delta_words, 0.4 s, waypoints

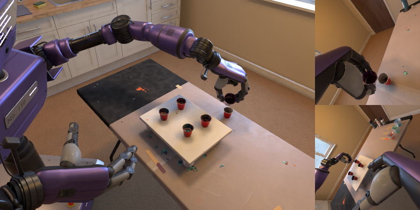R -180 559 462, 7 26 96, 89 41 -18, 168, tips 26 -18 216, 37 182 218, 7 183 219, -22 184 213, -49 181 180. L 379 777 933, 12 99 8, -99 12 4, 49, tips 26 -44 217, 41 -121 219, 10 -118 219, -17 -75 98, -39 -73 89. Camera 1617, -1 66 75, 100 1 0

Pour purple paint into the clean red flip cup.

R right 0 tipaway 0 L right 1 up 1 away 2 tipnear 3 ccw 1 close 15t500493499i500504499m500502499r500500500l501500501
